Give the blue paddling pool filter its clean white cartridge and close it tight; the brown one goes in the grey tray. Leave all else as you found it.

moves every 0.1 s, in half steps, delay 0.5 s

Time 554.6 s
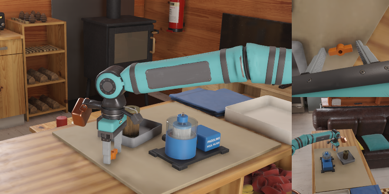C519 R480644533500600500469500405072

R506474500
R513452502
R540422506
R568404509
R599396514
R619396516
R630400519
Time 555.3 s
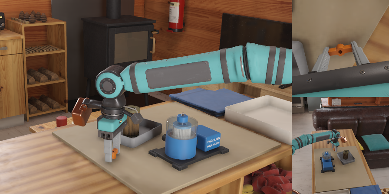C519 R480643533501600500469500405051

R633404520
R634406517
R635406519
R634406517
R630412516
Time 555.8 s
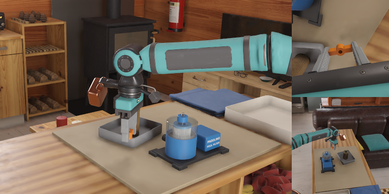C519 R494626535500600500469500405051

R607444513
R581478509
R548502505
hold
R511502501
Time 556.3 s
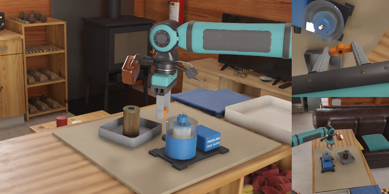C519 R516610538500600500469500405051

hold
hold
hold
R502508499
R502516499
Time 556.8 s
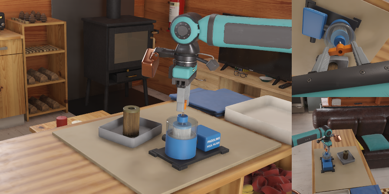C519 R531605540500600500469500405051

R502524499
R502526499
R502520499
R502512499501506502500
R502504499501538502500
R502502499500576500500
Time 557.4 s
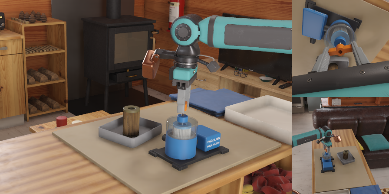C519 R531606540500600500469500405051

R502502499500610500500
R502502499500626500500
R503502501500634500500
R501502501500634500500
R502502501500626500500
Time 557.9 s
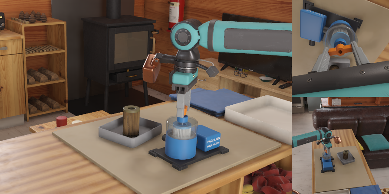C519 R531609540500600500462500408051

R502502501500610500500
R502498501500578500500
R502494500
hold
hold
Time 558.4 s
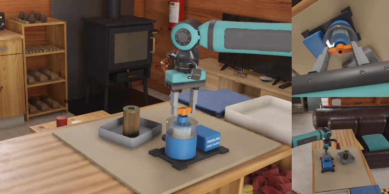C519 R531609540500600500407500463051

hold
hold
hold
R502494500502500500521
hold
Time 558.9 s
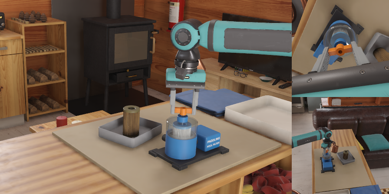C519 R531609540500600499400500503051

hold
hold
R500500510
R499500530
R488502547
R472500553
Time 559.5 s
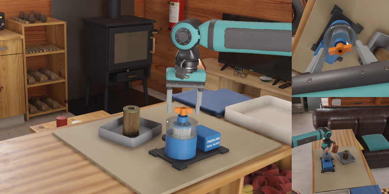C519 R531609540500600500400500504072

R458500542
R451498522
R456498504
R472496495
R486498495
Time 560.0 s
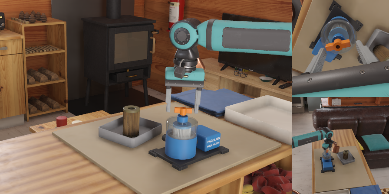C519 R530609544500600500400500504072

hold
hold
hold
R523498479498484500500
R540498456498470500500
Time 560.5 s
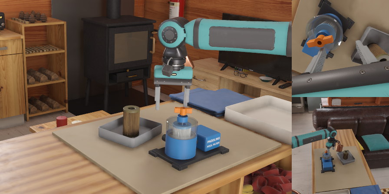C519 R522609548500600500400500504072

R544496425500456500500
R528496402500448502500
R495498401500446500500
R468500415500444500500
R445498451500446500500
R434498489500446500500
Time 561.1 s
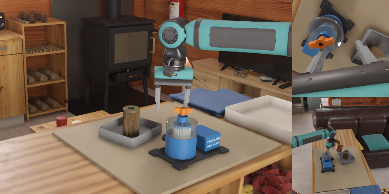C519 R523610547500600500400500501072

R445498529497446501500
R466500555497444501500
R504500564499444502500
R541498555499444502500
R575496527502446501500
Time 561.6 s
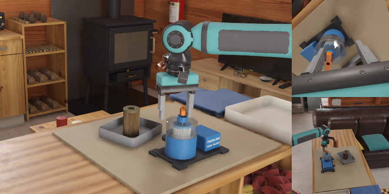C519 R525609531500600500405500468072

R596496494502446501500
R595498456501446501500
R580498431500444500500
R545498416500444500500
R507500419500444500500
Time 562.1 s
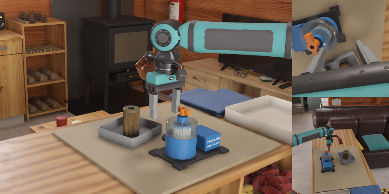C519 R518610538500600499424500434071

R469500439500446500500
R444500468500446500500
R438498506499446498500
R449498538500446500500
R483498561498446500500
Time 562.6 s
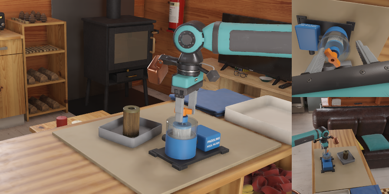C519 R533609531499600500452500412072

R520498572498444500500
R565498563500444500500
R594498544500444500500
R605498512502446502500
R600498482500446500500
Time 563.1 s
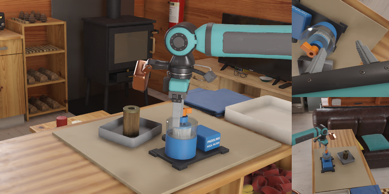C519 R525610526500600500486500401072

R569498454500446500500
R533498437500446500500
R489500436500446500500
R460498449500446500500
R440500481500444500500
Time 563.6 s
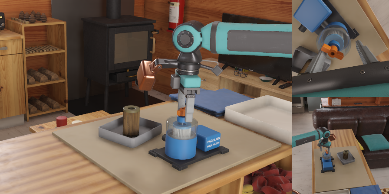C519 R534610536500600500521500402072

R438500515500444500500
R459498555500444500500
R489498583500446500500
R527498595500446500500
R557498591500446500500
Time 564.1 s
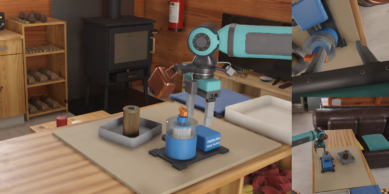C519 R540610527500600500554500416072

R580498563500446500500
R587498527500444500500
R572498485500444500500
R551498452500444500500
R515498437500446500500
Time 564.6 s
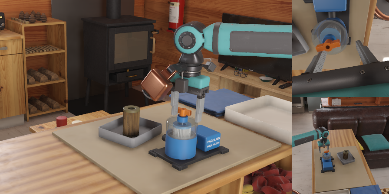C519 R533610535500600500580500440072

R480498433500448500500
R446500448500462500500
R421500473500476500500
R415500520
R423500555
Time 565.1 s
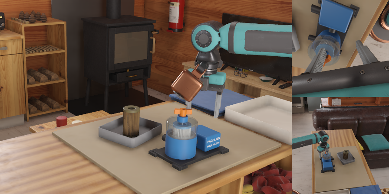C519 R546610540500600500596500472072

R449498560
R472498543
hold
hold
hold
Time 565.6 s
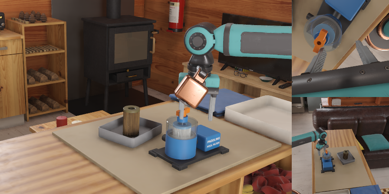C519 R538610533500600500600500495071

hold
R502498500500516500500
R502498500500530500468
R502498500500530500500
hold
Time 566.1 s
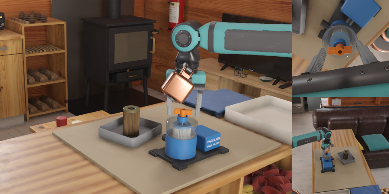C519 R531610540500600500600500496072

hold
R502498500500506500500
R502498500500512500500
R502498500500526500500
R502498500500558500500
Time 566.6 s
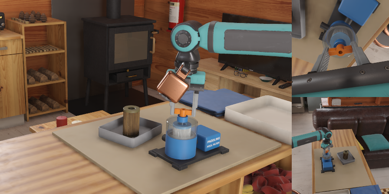C519 R531610540500600500599500484051

R502498500500592500500
R502498499500618500500
R502498499500632500500
R502498499500638500500
R500498500500640500500
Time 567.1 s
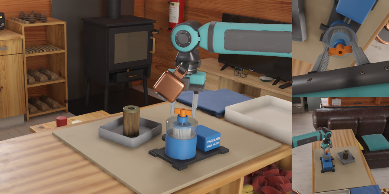C519 R531610540500600500597500475051

R500498500500640500500
R500498500500638500500
R500498500500628500500
R500498500500616500500
R500498502500596500500
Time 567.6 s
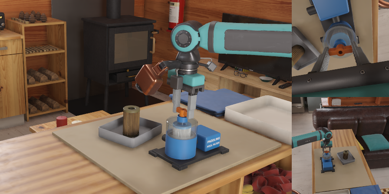C519 R531610540500600500553500415051

R500498502500582500500
R501498502500572500500
R501498502500570500500
R501498502500568500500
R501498502500566500500
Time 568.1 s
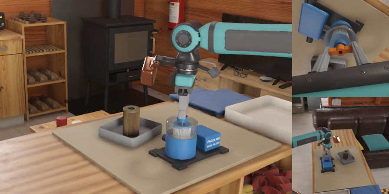C519 R531611540500600500473500404051

R501498502500550500500
hold
hold
hold
hold
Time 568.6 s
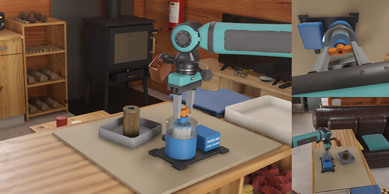C519 R531611540500600500434500425051

hold
R503498500500506500525
hold
hold
hold
R503494500
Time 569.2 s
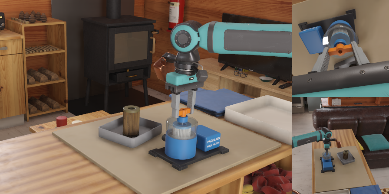C519 R531611540500600500423500436051

R503482500
R503466500
R503442500
R501422498
R501408498
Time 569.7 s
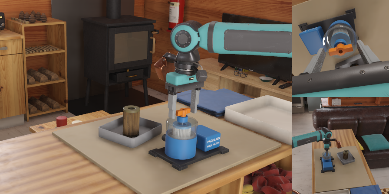C519 R531611540500600500421500438076

R501404498
R503412500
R503428500
R503452500
hold
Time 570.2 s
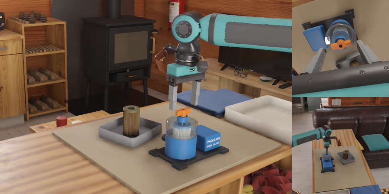C519 R531602540500600500421500438076

hold
hold
hold
hold
hold
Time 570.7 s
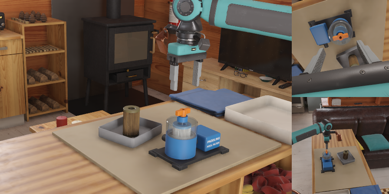C519 R531589540500600500421500438076

hold
hold
hold
hold
hold
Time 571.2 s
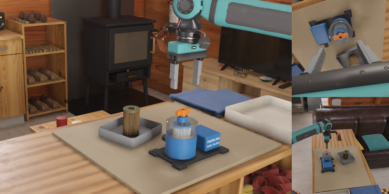C519 R531588540500600500421500438076

hold
hold
hold
hold
hold
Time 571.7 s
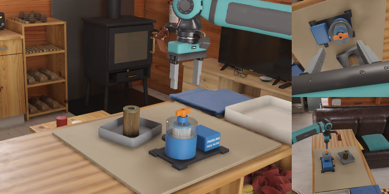C519 R531588540500600500421500438076

done
